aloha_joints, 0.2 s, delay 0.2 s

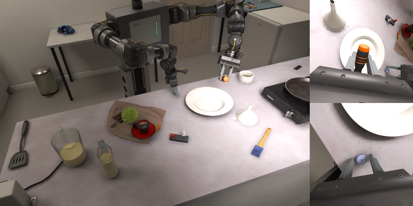R joints 91 1 -106 113 -66 -15 -41, 404 30 23, 11 19 -98, 87 -49 0, 46. L joints 101 45 -106 98 -46 11 -66, 608 206 147, 26 -51 -82, -60 -75 27, 30. Torso joints 781. Base. Camera 1281 -618 796, -69 38 -62, 53 85 -6
[1.768, 0.777, -1.849, 1.716, -0.806, 0.194, -1.147, 0.27, 1.595, 0.013, -1.852, 1.971, -1.159, -0.257, -0.707, 0.42, 0.781, 0.000, 0.000, 0.000]

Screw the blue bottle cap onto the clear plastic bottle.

[1.793, 0.628, -1.954, 1.411, -1.009, 0.277, -1.142, 0.00, 1.616, -0.098, -1.870, 1.796, -1.255, -0.033, -0.740, 0.42, 0.781, 0.000, 0.000, 0.000]
